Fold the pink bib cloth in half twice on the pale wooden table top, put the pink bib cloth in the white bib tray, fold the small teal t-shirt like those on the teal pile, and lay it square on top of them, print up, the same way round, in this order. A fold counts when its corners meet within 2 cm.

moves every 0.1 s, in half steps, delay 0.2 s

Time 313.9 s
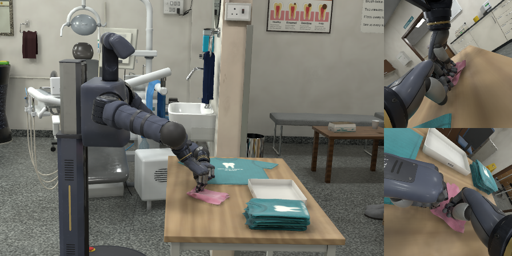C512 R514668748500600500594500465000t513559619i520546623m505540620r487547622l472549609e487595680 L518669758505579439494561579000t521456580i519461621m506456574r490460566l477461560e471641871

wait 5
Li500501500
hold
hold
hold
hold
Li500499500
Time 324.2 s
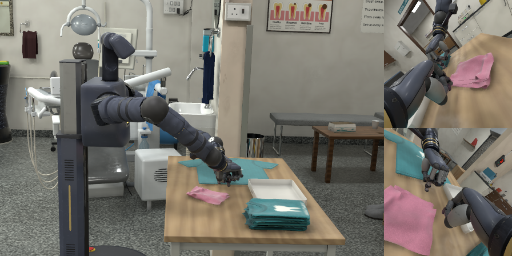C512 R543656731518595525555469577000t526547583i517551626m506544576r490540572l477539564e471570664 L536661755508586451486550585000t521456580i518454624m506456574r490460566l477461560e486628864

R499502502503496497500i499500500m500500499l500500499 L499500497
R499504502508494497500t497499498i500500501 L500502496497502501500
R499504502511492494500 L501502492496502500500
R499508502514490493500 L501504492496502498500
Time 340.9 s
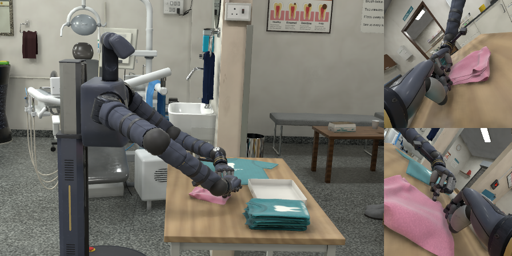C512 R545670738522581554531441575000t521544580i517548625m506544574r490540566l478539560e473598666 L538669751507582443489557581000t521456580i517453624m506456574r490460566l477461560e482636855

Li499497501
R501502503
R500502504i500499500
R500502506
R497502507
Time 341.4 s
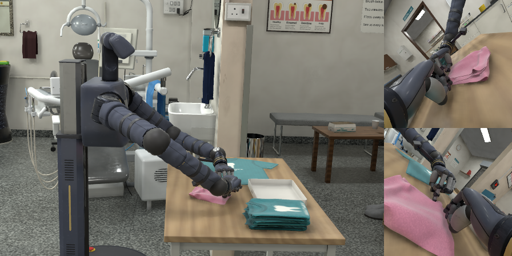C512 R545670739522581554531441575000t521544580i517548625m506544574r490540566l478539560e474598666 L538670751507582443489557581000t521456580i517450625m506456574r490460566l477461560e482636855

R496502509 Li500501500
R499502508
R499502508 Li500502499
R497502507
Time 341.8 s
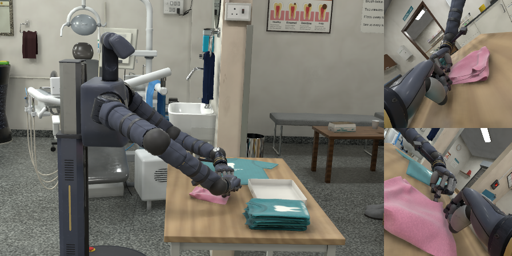C512 R545670740522581554531441575000t521544580i517548624m506544574r490540566l478539560e474599666 L538670751507582443489557581000t521456580i517450625m506456574r490460566l477461560e482636855

R498502506 L500502500
R500502504 Li500503499
R500502504 Li501505499
R498502504
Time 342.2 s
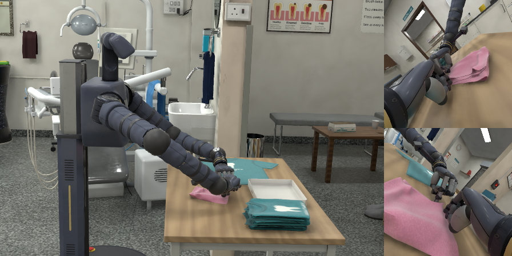C512 R545670741522581554531441575000t521544580i517548624m506544574r490540566l478539560e474599666 L538670751507582443489557581000t521456580i517450625m506456574r490460566l477461560e482636855

Li500504499
hold
hold
R500498500
R500494500
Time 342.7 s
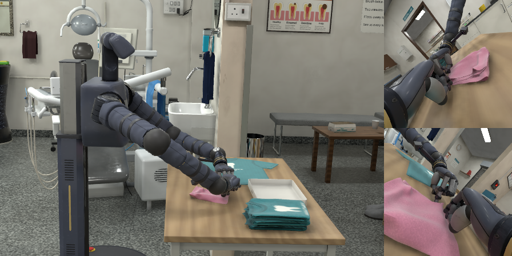C512 R544670742522581554531441575000t521544580i517548624m506544574r490540566l478539560e474599666 L538669751507582443489557581000t521456580i517452624m506456574r490460566l477461560e482636855

R500488500
R503484499
R502482494
R502482490
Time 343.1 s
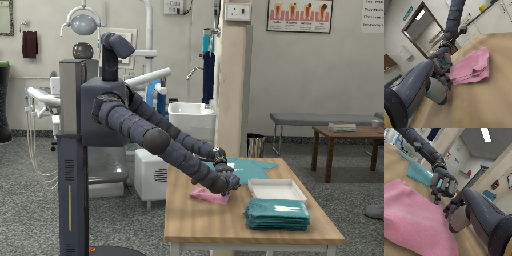C512 R544668742522581554531441575000t521544580i517548624m506544574r490540566l478539560e473597666 L538669751507582443489557581000t521456580i517452625m506456574r490460566l477461560e482636855

R504482484
R508482481
R506486479
R506490479
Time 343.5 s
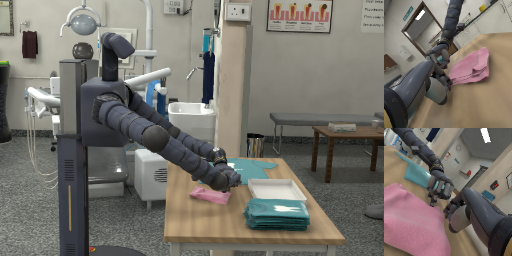C512 R545664739522581554531441575000t521544580i517548624m506544574r490540566l478539560e472595664 L538670751507582443489557581000t521456580i517452625m506456574r490460566l477461560e482636855

R505496483
R503498486
Li500502499
hold
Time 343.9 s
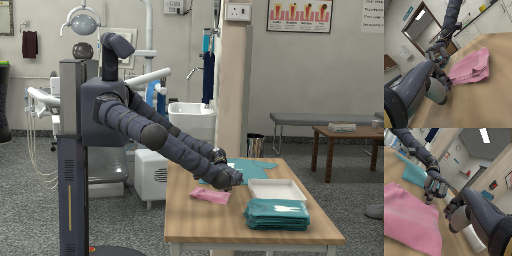C512 R546662735522581554531441575000t521544580i517548624m506544574r490540566l478539560e472594664 L538670751507582443489557581000t521456580i517452625m506456574r490460566l477461560e482636855

hold
hold
L500498500i500503499
L501492503
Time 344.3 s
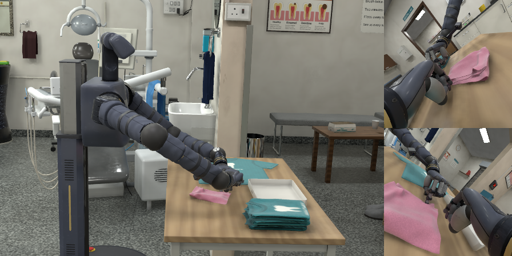C512 R546662734522581554531441575000t521544580i517548624m506544574r490540566l478539560e472594664 L538670751507582443489557581000t521456580i517452624m506456574r490460566l477461560e482636855

L501486503i500503499
L501480503i500501500
L505478504i500498501
L511478509
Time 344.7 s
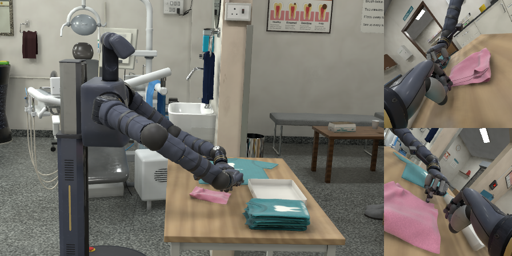C512 R546662734522581554531441575000t521544580i517548624m506544574r490540566l478539560e472594664 L539667751507582443489557581000t521456580i518455624m506456574r490460566l477461560e483635857

L519480512
L527484513
L529488514
L527490513
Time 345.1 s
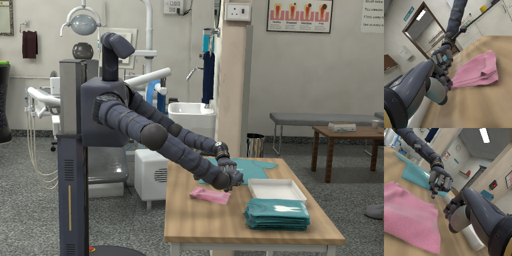C512 R546662734522581554531441575000t521544580i517548624m506544574r490540566l478539560e472594664 L543663754507582443489557581000t521456580i518453624m506456574r490460566l477461560e485632857

L521494511
L517498507
L509500504
hold
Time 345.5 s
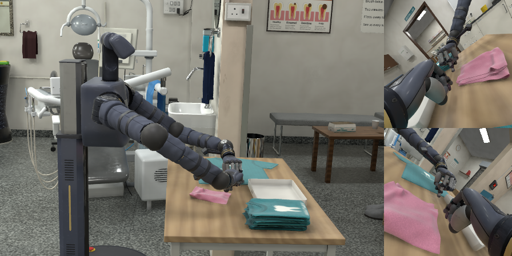C512 R546662734522581554531441575000t521544580i517548624m506544574r490540566l478539560e472594664 L548661756507582443489557581000t521456580i518452624m506456574r490460566l477461560e486631855

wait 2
R498498495
R496498488497500501500e501488498 L498500499
R492500482495500502500 L495500496
R490498477493500501500 L494500493
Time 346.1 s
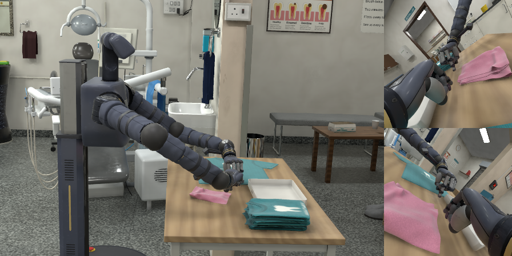C512 R546662733522581554531442575000t521544580i517548624m506544574r490540566l478539560e471592663 L548661756507582443489557581000t521456580i518452624m506456574r490460566l477461560e486631855

R488498471492500503500 L495502491
R489498469492500503500 L493502491
R489498469492500503500 L493504491
R488500471490500504500 L495504491
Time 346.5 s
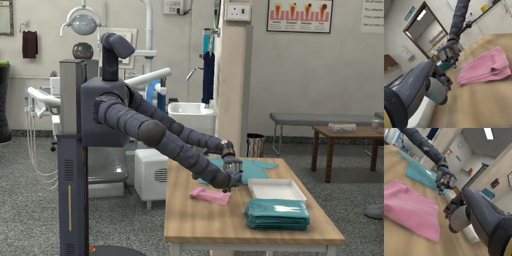C512 R544662728521584550532446578000t521544580i517548624m506544574r490540566l478539560e469589661 L547662755507582443489557581000t521456580i518452624m506456574r490460566l477461560e486631855

R489498474490500504500e487488490 L495504491
R491498475491500505500e485494490 L495506491
R489502474492500503500e487500490 L495508491
R490506477e484500491 L493510491
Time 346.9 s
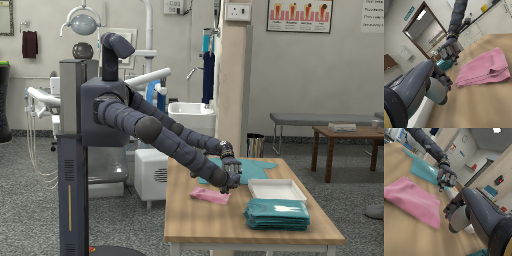C512 R541662721518588543534453581000t521544580i517548624m506544574r490540566l478539560e466586659 L546663753507582443489557581000t521456580i518452624m506456574r490460566l477461560e486631854

R491516479497500501500e490512494 L496514490e492510488
R490528481 L495520491
R496530490 L498522495
R501522498 L501516498
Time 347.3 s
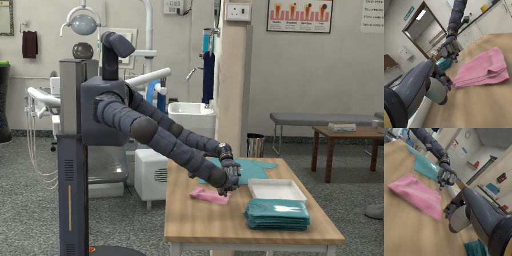C512 R539665716517590540534456583000t521544580i517548624m506544574r490540566l478539560e463589657 L545666750507582443489557581000t521456580i518452624m506456574r490460566l477461560e485634851

R499518502 L500516500
R500512500 L500512500
L500506500
R500502500
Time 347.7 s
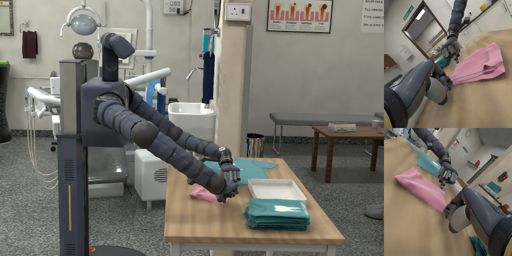C512 R539669715517590540534456583000t521544580i517548624m506544574r490540566l478539560e464591658 L545669750507582443489557581000t521456580i518452625m506456574r490460566l477461560e484635850

Li499500500
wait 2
Ri500501500
R499502502
R500502504
R502500505
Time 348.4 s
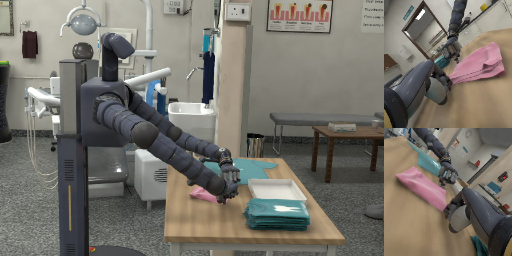C512 R539670715517590540535456583000t521544580i517548624m506544574r490540566l478539560e464591658 L545670750507582443489557581000t521456580i517452625m506456574r490460566l477461560e484635850

R501502507i500499500
R501502507
R501502507
R501502507
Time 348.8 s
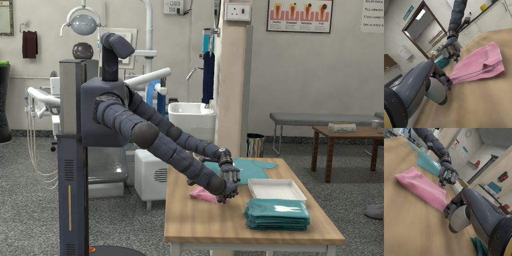C512 R539670717517590540534456583000t521544580i517548624m506544574r490540566l478539560e465591658 L545670750507582443489557581000t521456580i517452625m506456574r490460566l477461560e484635850

R501502507
R501502507i500501500
R501502507
R500502506
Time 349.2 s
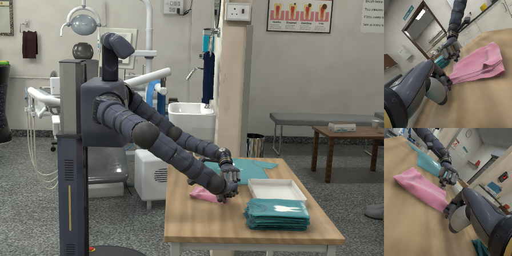C512 R539670718517590540535456583000t521544580i517547624m506544574r490540566l478539560e465591659 L545670750507582443489557581000t521456580i517452625m506456574r490460566l477461560e484635850

R500502504i499500500
R501502503i500498499
Ri500497499
hold
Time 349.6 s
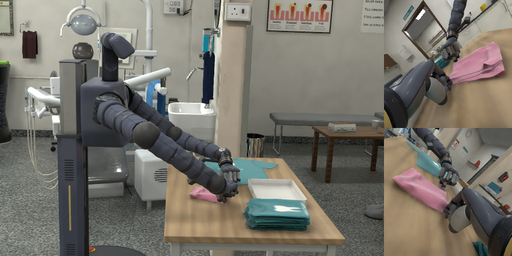C512 R539670719517590540534456583000t521544580i517546624m506544574r490540566l478539560e465591659 L545670750507582443489557581000t521456580i517452625m506456574r490460566l477461560e484635850

Ri501496499
R500502500
Ri500498499
R500496500i500499499
R500490500i500498499
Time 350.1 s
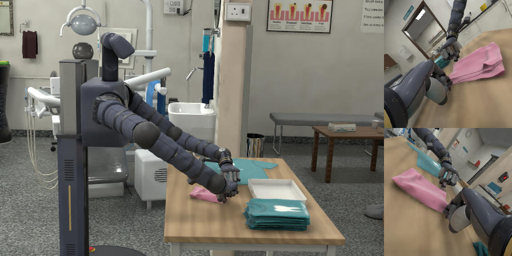C512 R539669719517590540534456583000t521544580i518544623m506544574r490540566l478539560e465591659 L545670750507582443489557581000t521456580i517452625m506456574r490460566l477461560e484635850

R502484501i500502500
R501480503503500499500i499504501
R504480510505500498500i499505502
R509480521508500497500
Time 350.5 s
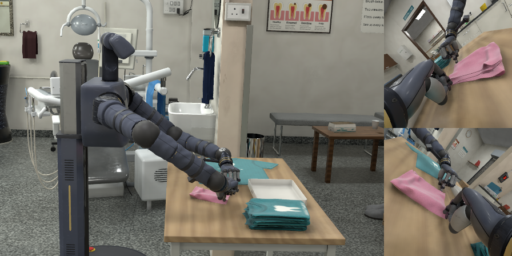C512 R539666719517590541534456583000t521544580i518545623m506543574r490540566l478539560e465590658 L545670750507582443489557581000t521456580i517452625m506456574r490460566l477461560e484635850

R512486529508500497500i500502501
R514490534510500497500
R514496536510500497500 L500504500
R511500537509500495500
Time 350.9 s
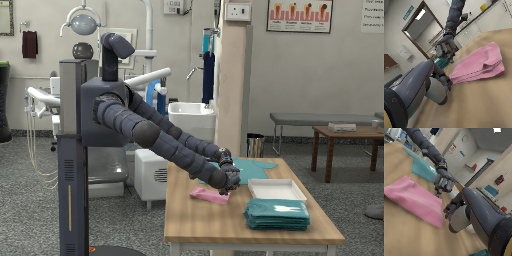C512 R542663725519586546533450580000t521544580i517548625m506544574r490540566l478539560e466591659 L545670750507582443489557581000t521456580i517452625m506456574r490460566l477461560e484635850

R507506535509500495500
R507508535508500497500
R507510526508500497500
R503514519 L500506500
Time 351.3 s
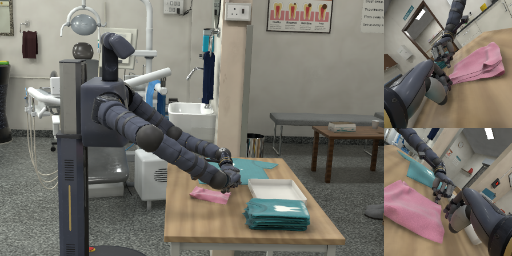C512 R544664734521583552532444577000t521544580i518548625m506544574r490540566l478539560e469595662 L545670750507582443489557581000t521456580i517452625m506456574r490460566l477461560e484635850

R503522510503500499500
R500524504503500499500
R499522502
R500514500
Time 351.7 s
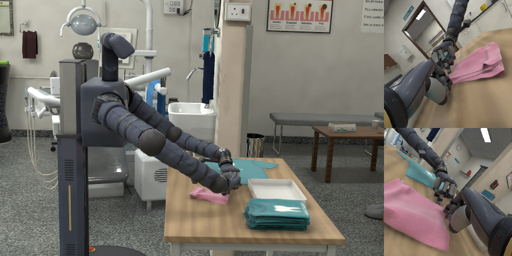C512 R544668736522581554531441575000t521544580i518548625m506544574r490540566l478539560e470600664 L545670750507582443489557581000t521456580i517452625m506456574r490460566l477461560e484635850

R501508498
hold
hold
R502502501 L500506500
R501502503i499500500
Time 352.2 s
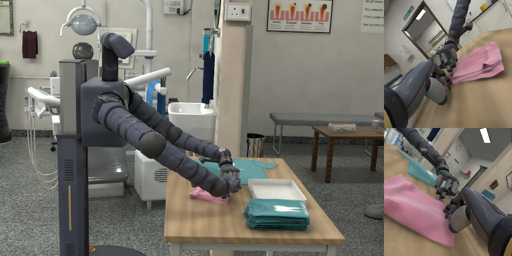C512 R544670736522581555531441575000t521544580i518548625m506544574r490540566l478539560e470601664 L545670750507582443489557581000t521456580i517452625m506456574r490460566l477461560e484635850

R500502504 Li500501500
R500502504
R501502507i500499500
R501500507
R501502507
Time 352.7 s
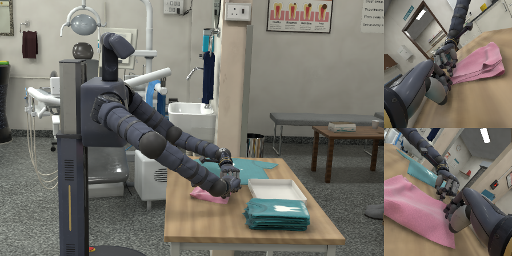C512 R544670737523581554531441575000t521544580i517548625m506544574r490540566l478539560e471601665 L545670750507582443489557581000t521456580i517452625m506456574r490460566l477461560e484635850

R501502507
R500502506
R500502506
R501502507
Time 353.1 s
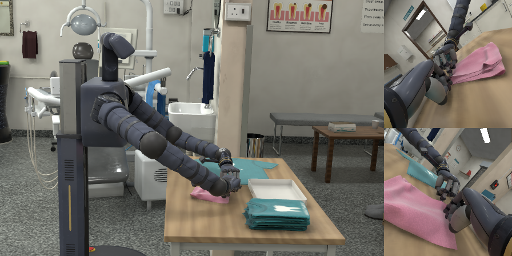C512 R545670739522581554531441575000t521544580i517547624m506544574r490540566l478539560e471601665 L545670750507582443489557581000t521456580i517452625m506456574r490460566l477461560e484635850

R501502507i499501500
R501502507
R501502507
Ri499500500
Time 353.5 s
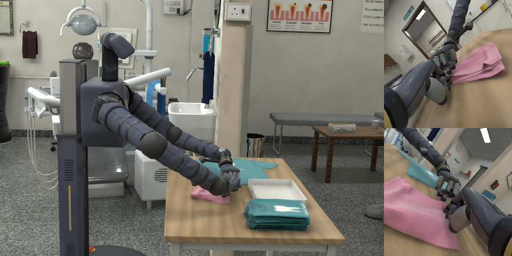C512 R544670740522581554531441575000t521544580i517547624m506544574r490540566l478539560e471601665 L545670750507582443489557581000t521456580i517452625m506456574r490460566l477461560e484635850

Ri500499500 Li500502499
hold
Ri500501500
R501502503 Li500503499
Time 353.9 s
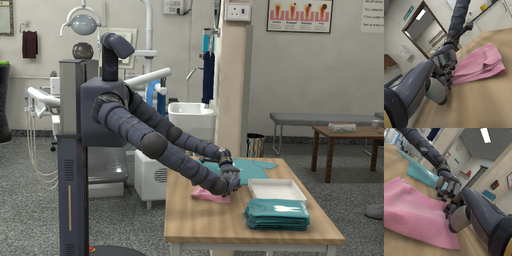C512 R545670741522581554531441575000t521544580i517547624m506544574r490540566l478539560e472602665 L545670750507582443489557581000t521456580i517452625m506456574r490460566l477461560e484635850

hold
hold
R500502500i499503501
hold
